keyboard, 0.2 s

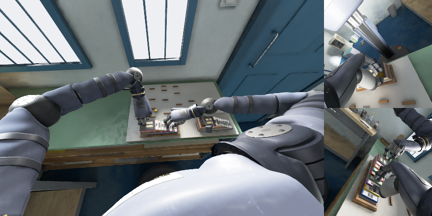R 46 535 259, -34 94 -1, -94 -34 -6, 15, tips 15 32 124, 24 62 125, 6 62 125, -10 40 66, -21 39 59. L -105 493 270, 0 100 0, -28 0 96, 12, tips 15 -32 124, 24 -60 126, 6 -58 125, -10 -43 56, -22 -42 51. Base. Head -23 55. Camera 597, 0 82 58, 100 0 0

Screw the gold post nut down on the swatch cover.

R> r1 z4 L> q19 z8 thumb 0 3 0 index 0 -5 0 middle 0 -5 0 ring 0 0 1
